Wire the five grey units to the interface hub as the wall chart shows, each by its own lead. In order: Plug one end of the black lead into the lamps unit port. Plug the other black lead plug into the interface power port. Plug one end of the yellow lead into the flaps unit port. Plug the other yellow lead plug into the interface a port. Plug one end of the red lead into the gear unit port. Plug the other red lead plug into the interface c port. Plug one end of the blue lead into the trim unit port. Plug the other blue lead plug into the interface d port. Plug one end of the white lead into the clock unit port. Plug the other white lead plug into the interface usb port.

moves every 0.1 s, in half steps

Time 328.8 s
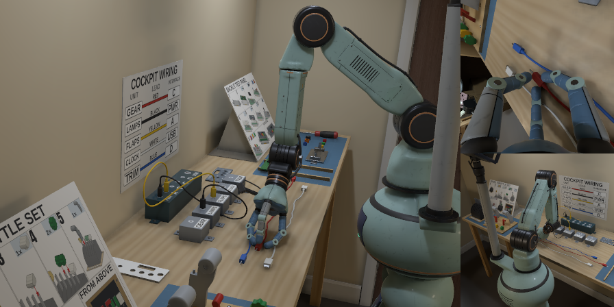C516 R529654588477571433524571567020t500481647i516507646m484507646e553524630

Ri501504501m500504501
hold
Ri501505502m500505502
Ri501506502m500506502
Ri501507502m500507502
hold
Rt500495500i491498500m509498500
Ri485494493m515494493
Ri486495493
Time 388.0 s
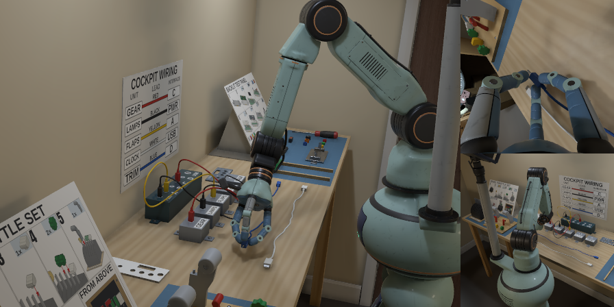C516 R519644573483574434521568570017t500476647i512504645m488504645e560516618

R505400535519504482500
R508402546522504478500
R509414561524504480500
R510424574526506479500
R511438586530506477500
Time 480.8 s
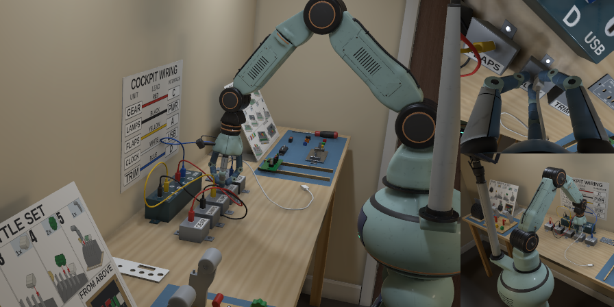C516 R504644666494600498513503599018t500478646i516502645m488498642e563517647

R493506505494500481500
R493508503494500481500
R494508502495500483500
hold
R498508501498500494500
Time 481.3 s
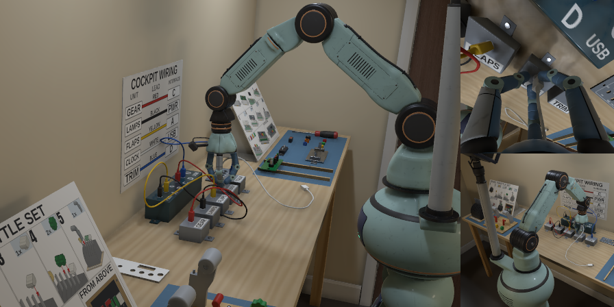C516 R504644667508599494514505599018t500478646i515501645m487497642e558522648

hold
hold
hold
R504506499504500511500
R507508497506500521500
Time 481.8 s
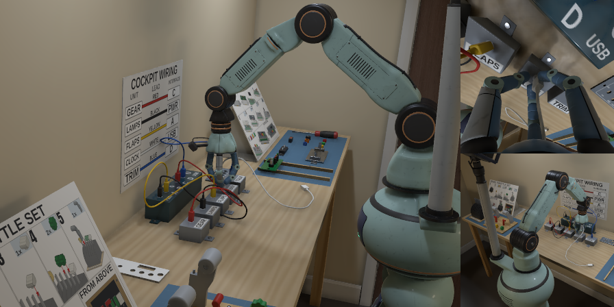C516 R504644667506600495514504599018t500478646i515501645m487497642e559521648

R509508496509500527500
R510508498509500529500
R510510498507500529500
R510510498506500526500
R507510497506500519500
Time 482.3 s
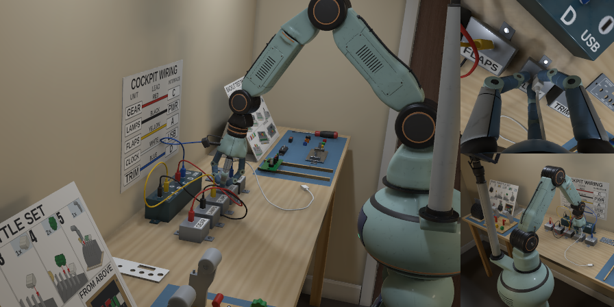C516 R505644666481598502513501599018t500478646i516500645m488497642e566513646

R506508498505500513500
R504508500
R503508501501500502500
hold
hold
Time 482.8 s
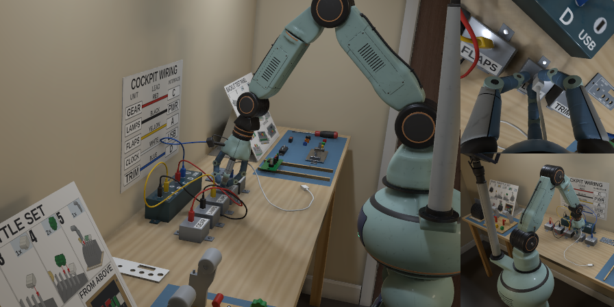C516 R506644666474596504513499599018t500478646i516500645m488497642e567512646

hold
R499508503492500490500
R495508504486498480500
R492508507481498475500
R492510507481500475500
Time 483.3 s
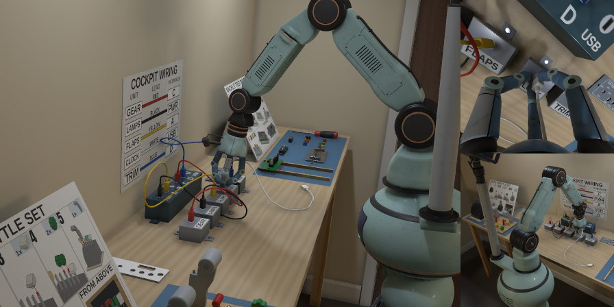C516 R505644667485599496513506599018t500478646i516500645m488496642e565515648

R493510505486500480500
R497510503490500487500
R500512500496500500500
R502512499501500508500
R504510499504500509500
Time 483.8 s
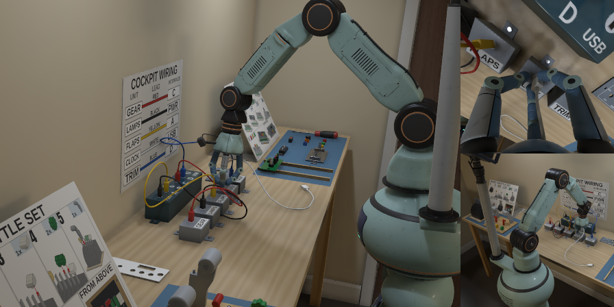C516 R505644667491599489514512598018t500478646i516500644m488496641e563518650

hold
hold
hold
hold
R502512499500500511500
R504514499499500518500
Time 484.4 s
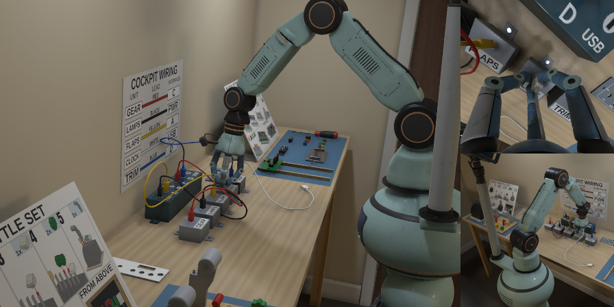C516 R505645667486598490513512598018t500478646i516500644m488496641e565516650

R503510501495500504500
R496508501490500487500
R493510503489500478500
R494510502491500478500
R499510503496500491500
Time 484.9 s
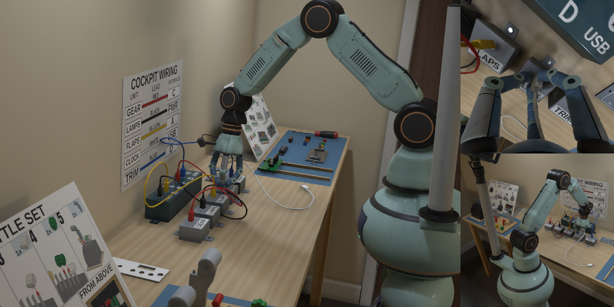C516 R505645667494598483514518597018t500478646i516500644m488495641e562520652

R503510501503500507500
R504508500503500512500
R503510501501500508500
R502510499501500504500
hold
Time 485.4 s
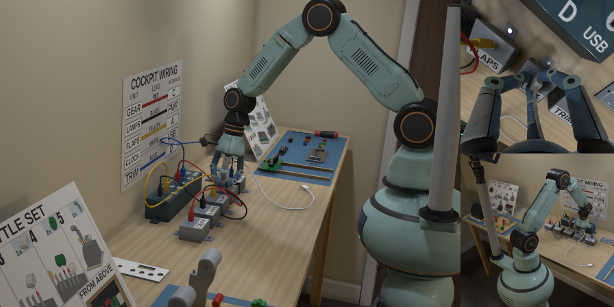C516 R505646668487598485513517598018t500478646i516499644m488494641e564518652

hold
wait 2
R500504500t500492500i513514502m483521506
R500500500i516517502m479525506
Ri517519502m476527506
Rt500498500i511516501m478522504
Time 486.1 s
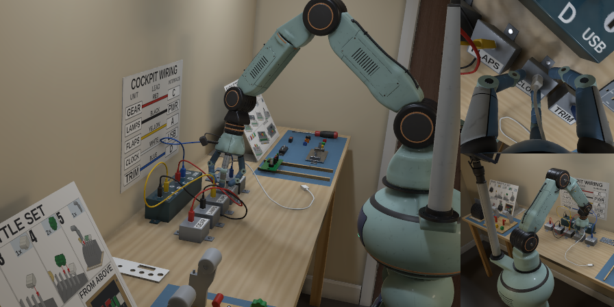C516 R505645668487598485513517598043t500470646i530516646m478511643e564518652

Ri500504500m482520504
Ri495498500m483518504
R503506501m484517504
R503504501i496496500m484515505
R503504501i498498500
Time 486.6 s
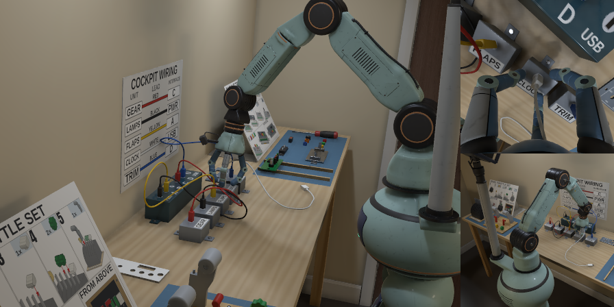C516 R505644667488598485513516598047t500470647i527516646m473519644e564517652

R500504500m486511505
R502504499m487509505
R503506501
Rm489507504
Rm489506503
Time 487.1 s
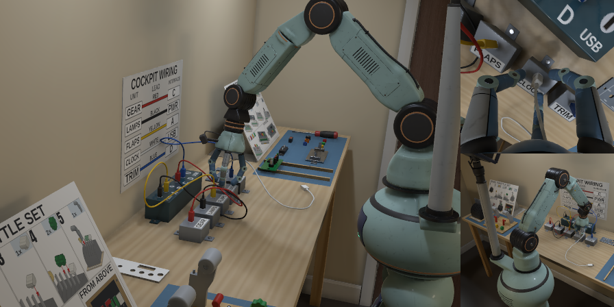C516 R505643668488598486513516598047t500470647i526515646m472520647e565517651

R502506499500500500500t500505500i496498500m497499502
R501492497506500493500m503495500
R498476494513500488500t500505500i496498500m504494499
R495464493516500487500i498498500m507494498
R497464493514500488500t500502499i497498499m505496498
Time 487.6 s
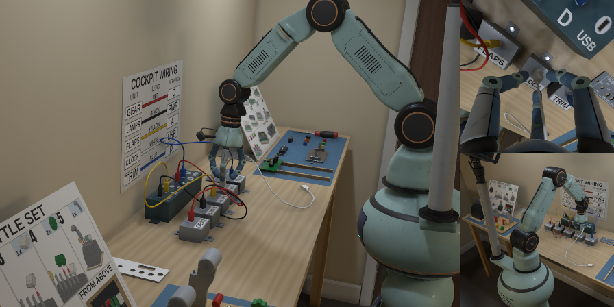C516 R505638667496600495514506599035t500476647i522513646m476514647e565515648

R498474494512500491500t500506498i493495497m509495497
R497484497509502494500t500502500i498499500m502499500
R497492497505502496500t500504499i496498498m505497498
R499496498t500496502i504502502m498501502
Rt500497501m498501501
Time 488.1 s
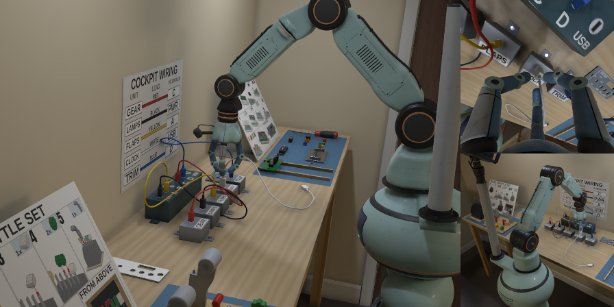C516 R504634666500600500515500599028t500478646i519511645m481511646e565513644

hold
hold
hold
hold
R506474478
R513444458
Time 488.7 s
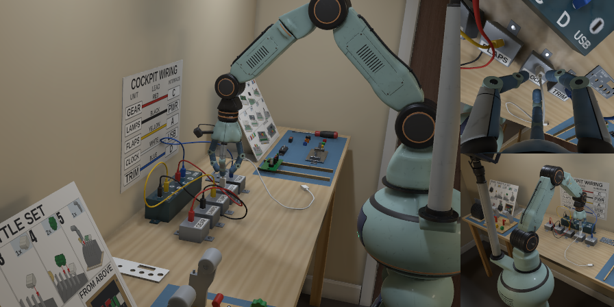C516 R505632665500600500515500599032t500476647i521512647m479512646e567512643

R523430456
R535428464
R542426477
R545430482
R530456488
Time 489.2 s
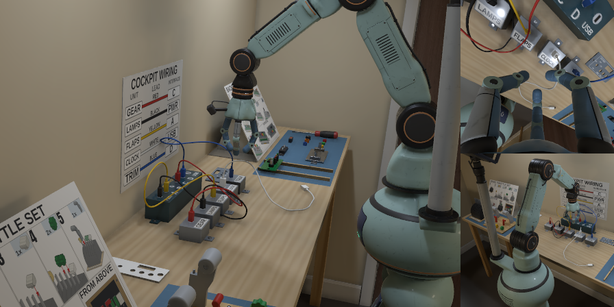C516 R514613656499600500515500599033t500476647i521512647m479512646e582499636

R509486494
hold
hold
hold
B500498500
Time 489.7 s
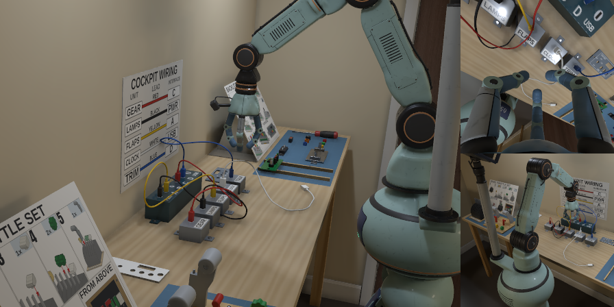C516 R515611655500600500515500599033t500476647i521512647m479512646e584498636

B500494500
B500488500
R501500504 B500484500
B500480499
B500476499
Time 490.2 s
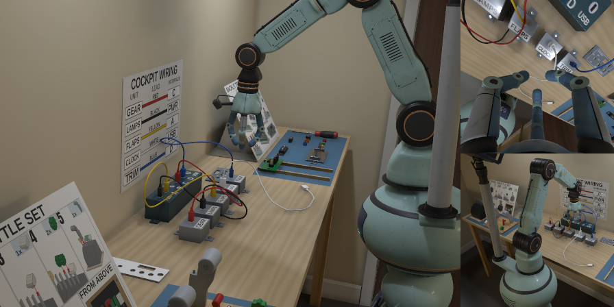C516 R517611662500600500515500599033t500476647i521512647m479512646e585498642

B500472500
B500469500
B500467499
B500465499
B500463499
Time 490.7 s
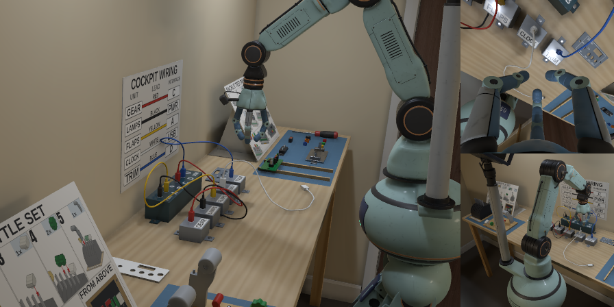C516 R521611676500600500516500599033t500476647i521512647m479512646e590498659

B500463500
B500463500
B500463499
B500463499
B500465499
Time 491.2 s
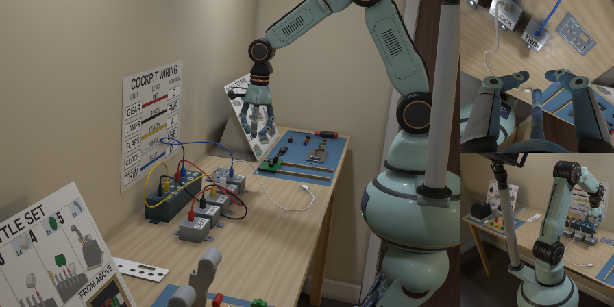C516 R527611696500600500516500599033t500476647i521512647m479512646e596498678

B500468500
B500471500
B500474500
B500477499
B500481499
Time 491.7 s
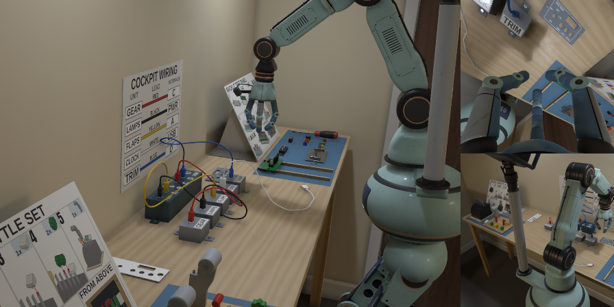C516 R531611712500600500516500599033t500476647i521512647m479512646e600498693

B500485500
B500489500
B500494500
hold
hold
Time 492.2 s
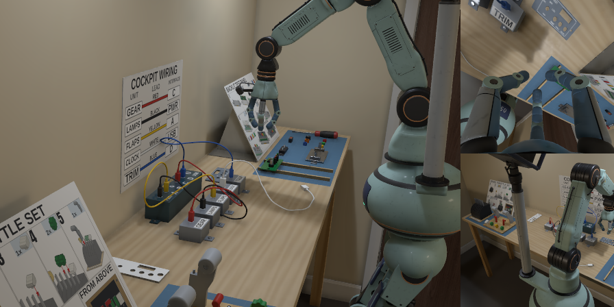C516 R533611718500600500516500599033t500476647i521512647m479512646e601498698

R499500498500456500500t500502500i498499500m502499500
R500500500500412500500t500504498i495498498m504497498
R501500502500396500500t500502500i498499500m502499500
R500500500501394502500t500504499i494497498m505497498
R500500500501394502500t500498501i501501501m498501501
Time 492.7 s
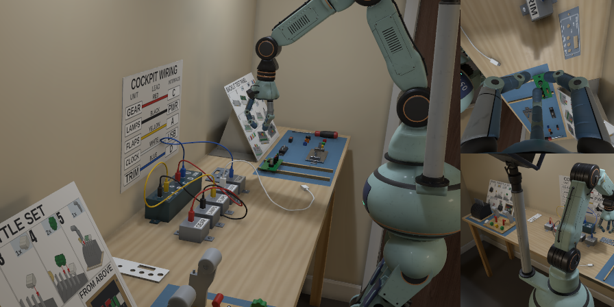C516 R533611718500600500456500590027t500479646i518511646m481511646e602498698

R500500500500394500500t500499501i501501501m499500501
R500500500500394500500
R500500500500394500500
R500500500500396500500
R500500500500394500500
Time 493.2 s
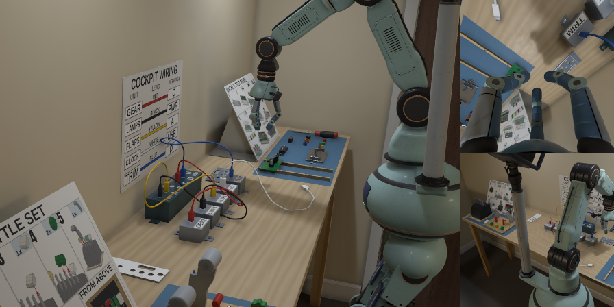C516 R533611718500600500400500502028t500478647i519511647m481511647e602498698

R500500500501394502500
R500500500501396502500
R500500500500396500500
R502502499502400499500
R511508491511428500500
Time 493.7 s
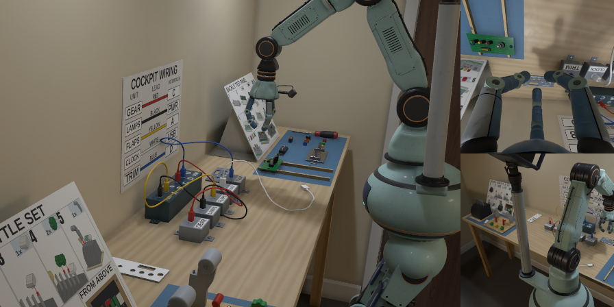C516 R533611718500600500441500419028t500478647i519511647m481511647e602498698

R522516480522458502500
R534522471528476504500
R538524467528480504500
R543524463527478502500
R548520459526478500500
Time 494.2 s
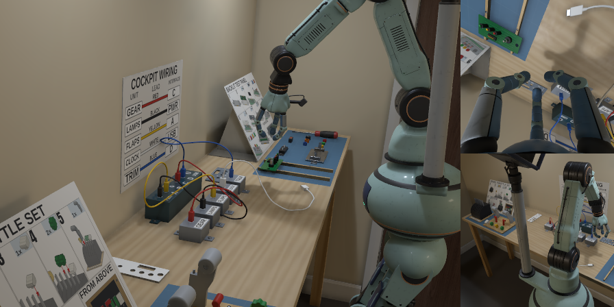C516 R542617711495597522467519408028t500478647i519511647m481511647e607494690

R554514457527480498500
R556508453527480498500
R558504452527480498500
R558504452528480495500
R555506456528480495500
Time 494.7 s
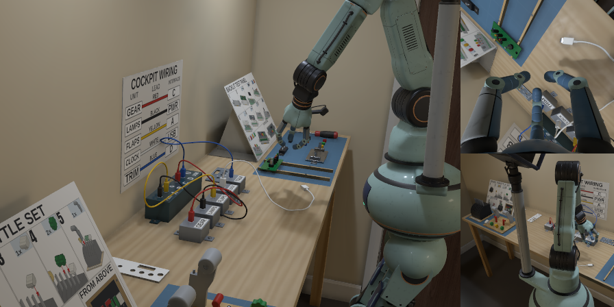C516 R557618699490589545485543411028t500478647i519511647m481511647e612492682

R555510456527482493500
R554518457529482492500
R549528461529482491500
R542546466529484491500
R535560470527486491500
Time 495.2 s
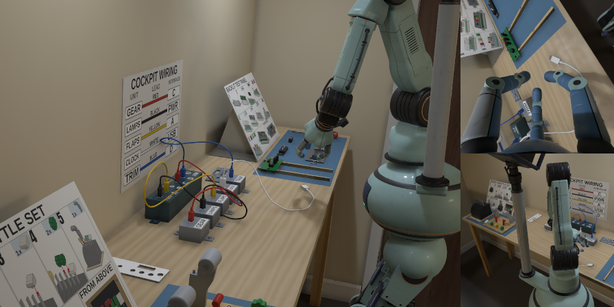C516 R570625688486575565503566425028t500478647i519511647m481511647e605497666

R527568476522488491500
R517566484517490493500
R511550491511494495500
R507530495507496497500
R504516498
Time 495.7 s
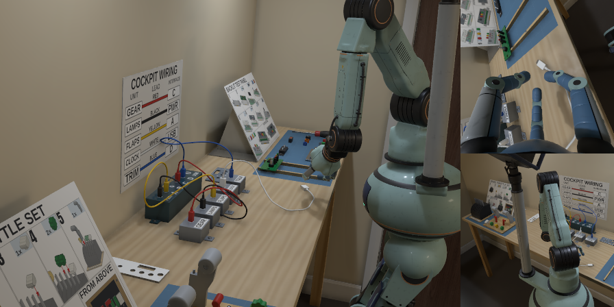C516 R575639684484565575513576437028t500478647i519511647m481511647e591512648

R502508499
hold
hold
hold
R496518521502492499500
R492536544502486499500
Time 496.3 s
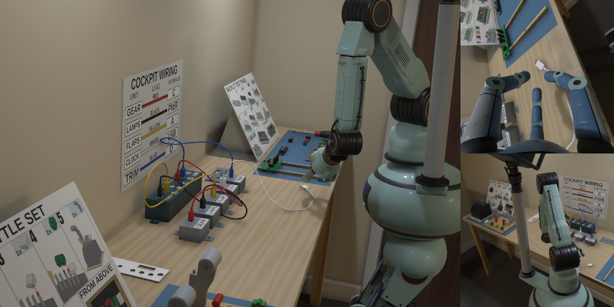C516 R575641686482564575514577437028t500478647i519511647m481511647e589515648

R491544553500484500500
R492542549498484501500
R494536537
R495530524500496500500
R496524512
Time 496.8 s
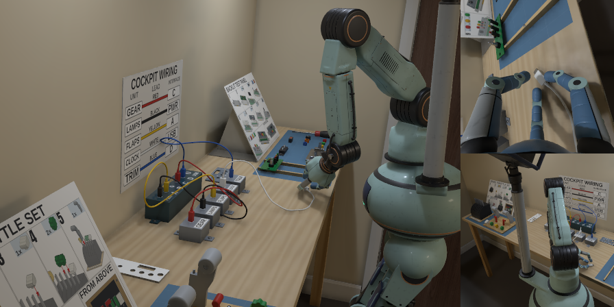C516 R572651696476565572521576439028t500478647i519511647m481511647e578525651

R500520504
R500512500
R500508500m500502500
Rm500504501
Ri501505501
Ri501506501m500506501
Ri501507501m500507501
Ri501507502
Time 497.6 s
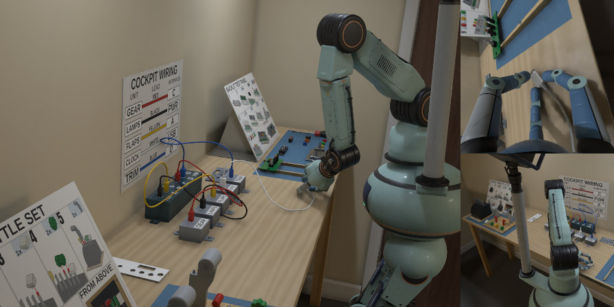C516 R572654697475564572521577439026t500478647i519508645m481507646e576528650

Ri501508502m500508502
Rt500499500i491498501m509499501
Ri487496497m513497497
hold
Ri492500498m507501498
Ri492502497m507502498
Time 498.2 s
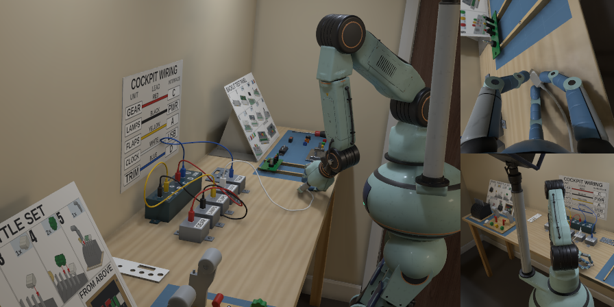C516 R572655697475564572521577439020t500477647i515505646m485505646e575528650

Ri492502498
hold
hold
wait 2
R489476505
R477452507
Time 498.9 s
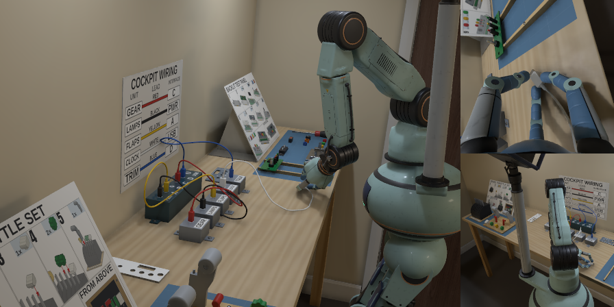C516 R570651698475564572521576439021t500477647i514507647m485507647e576526652

R465442510
R455440512498500501500
R453428511492502501500
R459416506486502502500
R465406499478502505500
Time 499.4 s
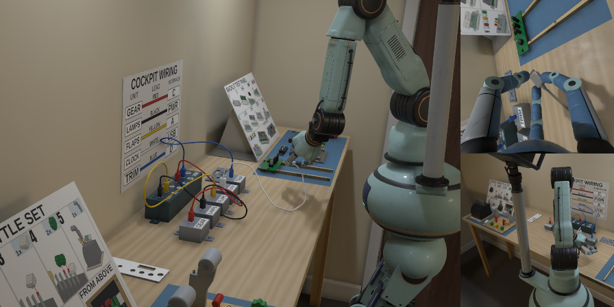C516 R559632700475570567520571433021t500477647i514507647m485507647e591506667

R465406495474504504500
R458410491469506504500
R449420491465506504500
R442438489465508504500
R436452487465508504500
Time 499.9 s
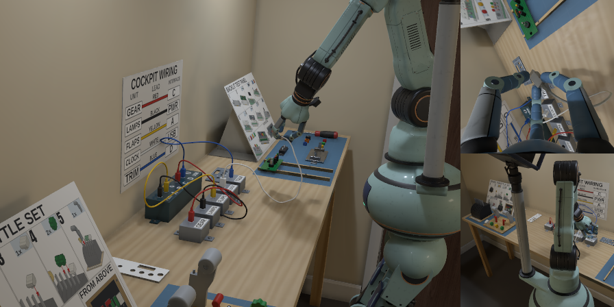C516 R546611697476586544512548413021t500477647i514507647m485507647e615491681

R429466484464506502500
R424476483466506501500
R420484483464508502500
R420490483464508502500
R418494484464508502500
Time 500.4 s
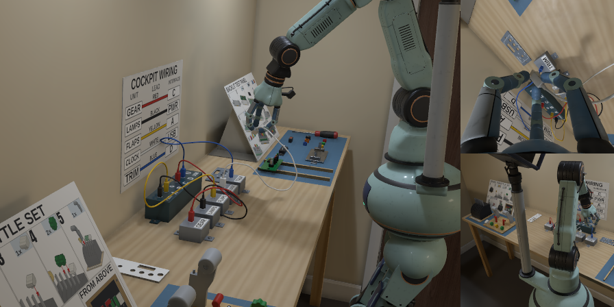C516 R525606692477596516505517402021t500477647i514507647m485507647e611492685

R418498484463508500500
R417502482463508500500
R419504481465508499500
R420504483464508497500
R422506482462508496500
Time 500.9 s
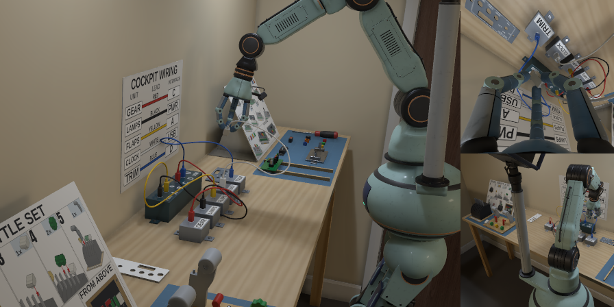C516 R503606687479597486497485401021t500477647i514507647m485507647e594501689

R425510485462508496500
R430512487464508495500
R436516485464508495500
R441518487463508494500
R448520489465508493500
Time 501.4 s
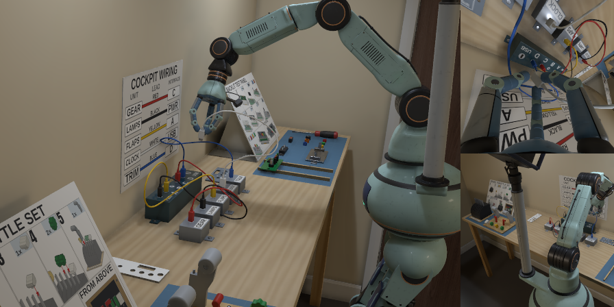C516 R485609683481588456488454412021t500477647i514507647m485507647e577517696

R453524491465508493500
R465530493467508494500
R476538495474506493500
R488550496483502496500
R496562500
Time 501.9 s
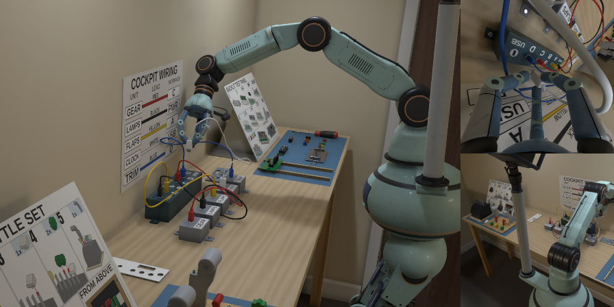C516 R478619681483577438482436425021t500477647i514507647m485507647e566534702

R500560500498502501500
R502550499
R500536500
R500524500
R500512500
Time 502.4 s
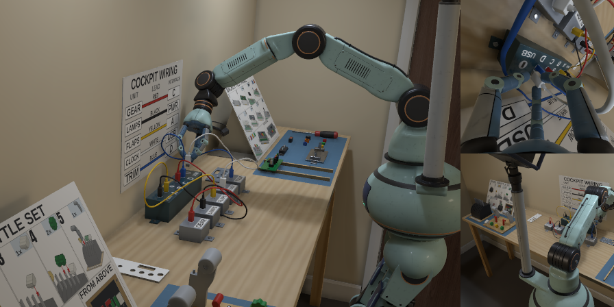C516 R478630681483577438482436426021t500477647i514507647m485507647e563540703

R500506500
hold
hold
hold
hold
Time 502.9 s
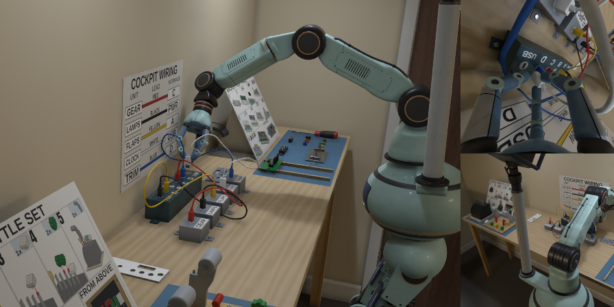C516 R478630681483577438481436426021t500477647i514507647m485507647e563540703

hold
hold
hold
hold
hold
